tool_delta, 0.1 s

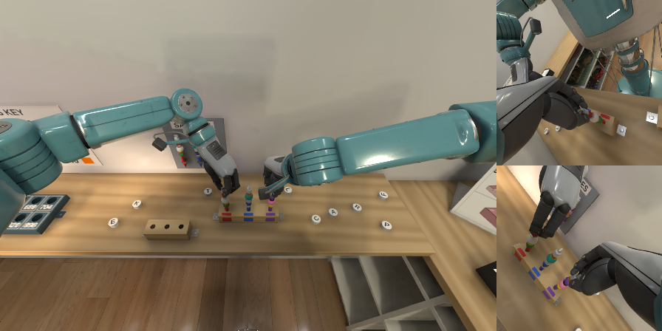R 67 407 315, 0 100 0, -25 0 97, 7, tips 15 36 124, 24 57 126, 6 58 125. L -66 407 321, 0 100 -1, -81 1 58, 6, tips 15 -36 124, 24 -59 125, 7 -56 125. Base. Head 0 45. Camera 547, 0 71 71, 100 0 0

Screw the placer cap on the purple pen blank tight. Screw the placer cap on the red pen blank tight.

R502500500500500553493t501503499i499497499m500499500 L499499500499500553494t500498499i500503499m500500499 B500500500
